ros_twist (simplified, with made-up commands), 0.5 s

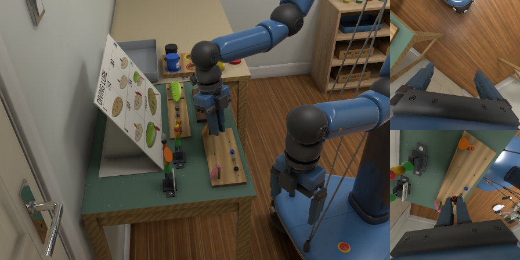R 550 41 113, -8 18 -98, -89 -45 -1, 13. L 479 376 132, 0 0 -100, -42 91 0, 94. Camera 814 897 814, -18 -77 -62, -96 26 -5

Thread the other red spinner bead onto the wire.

right_twist: {linear: {x: 0.063, y: -0.029, z: 0.077}, angular: {x: -0.75, y: -0.63, z: 0.81}}
right_gripper: {position: 0.010}
left_twist: {linear: {x: 0.000, y: 0.000, z: 0.000}, angular: {x: 0.00, y: 0.00, z: 0.00}}
left_gripper: {position: 0.094}
